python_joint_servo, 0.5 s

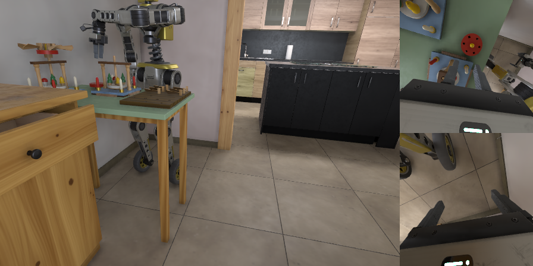R joints -31 16 -30 31 -33 2 -117, -143 -290 469, -7 5 -100, 6 -100 -5, 110. L joints 80 -1 -87 93 -103 85 23, 353 -121 976, 5 -14 -99, -95 -32 0, 36. Torso joints 465. Base. Camera 1265 1021 1032, -83 -42 -36, -47 88 4
right.servo_j([-0.549, 0.273, -0.523, 0.541, -0.583, 0.031, -2.037])
right.gripper.move(0.110)
left.servo_j([1.400, -0.020, -1.525, 1.626, -1.796, 1.492, 0.394])
left.gripper.move(0.036)
torso.move(0.465)
base.move(0.000, 0.000, 0.000)

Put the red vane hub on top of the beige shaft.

right.servo_j([-0.548, 0.272, -0.521, 0.539, -0.584, 0.033, -2.038])
left.servo_j([1.227, -0.144, -1.682, 1.422, -1.986, 1.277, 0.403])
